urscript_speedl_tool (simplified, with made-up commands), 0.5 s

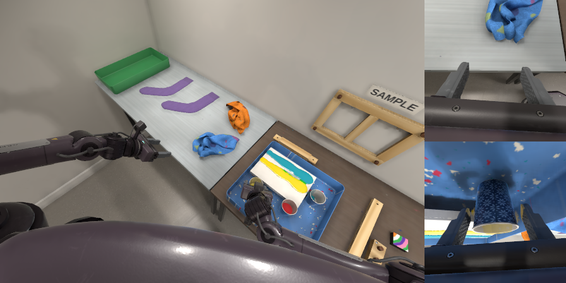R 188 717 262, 21 74 64, -95 0 32, 71. L -208 595 380, 49 75 45, 68 0 -74, 72. Base. Camera 766, 0 82 57, 100 0 0

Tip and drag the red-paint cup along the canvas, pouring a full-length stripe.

right: speedl(in_tool([-0.056, -0.042, -0.130, 0.00, 0.00, 0.00]), a=5)
right: rq_move(91)
left: speedl(in_tool([0.000, -0.001, 0.000, 0.00, 0.00, 0.00]), a=5)
left: rq_move(89)
set_base([0.000, 0.000, 0.000])
